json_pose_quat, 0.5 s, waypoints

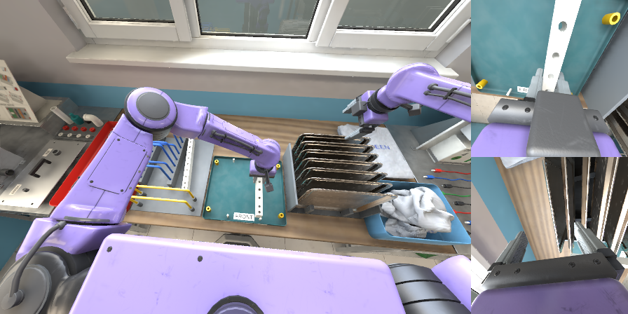R 553 -369 1114, 31 -1 -95, -95 1 -31, 94. L 404 -72 903, 0 0 -100, 0 -100 0, 28. Base. Head 5 58. Camera 119 5 1530, 53 5 -85, 9 -100 0
{"right": {"position": [0.553, -0.369, 1.114], "rotation": [0.109, -0.696, 0.701, -0.112], "gripper": 0.094}, "left": {"position": [0.404, -0.072, 0.903], "rotation": [0.002, -1.000, -0.002, 0.000], "gripper": 0.028}, "base": [0.000, 0.000, 0.000], "head": [0.086, 1.012]}

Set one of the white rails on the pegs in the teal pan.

{"right": {"position": [0.553, -0.368, 1.115]}, "left": {"position": [0.399, -0.090, 0.874], "rotation": [-0.001, -1.000, 0.001, -0.001], "gripper": 0.000}}
